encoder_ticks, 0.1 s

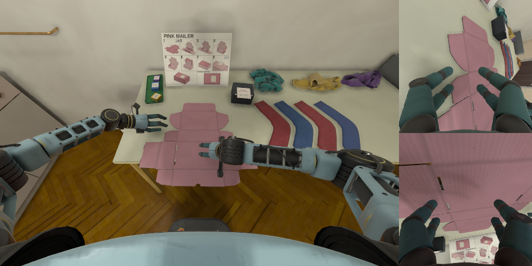R joints 51 40 -84 123 26 -78 -3, 424 -64 836, 48 13 -87, 0 99 15, 99, tips 19 -57 132, 19 58 131, -19 58 131, -19 -58 131. L joints 57 56 -82 81 132 -33 78, 570 188 842, 39 -71 -58, -15 -68 72, 43, tips 19 30 131, 19 -30 131, -19 -31 131, -19 30 131. Torso joints 699. Base. Head 0 54. Camera 126 1 1389, 58 0 -81, 0 -100 0
2631,2505,1089,3452,2349,1161,2013,99,19,-57,132,19,58,131,-19,58,131,-19,-58,131,2694,2681,1117,2966,3549,1672,2931,43,19,30,131,19,-30,131,-19,-31,131,-19,30,131,699,0,0,2048,2047,2667

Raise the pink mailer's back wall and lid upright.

2610,2401,1036,3460,2281,1030,2070,99,19,-58,131,19,58,131,-19,58,131,-19,-58,131,2589,2583,1273,2745,3726,1492,2693,43,19,30,131,19,-30,131,-19,-30,131,-19,30,131,699,0,0,2048,2047,2667
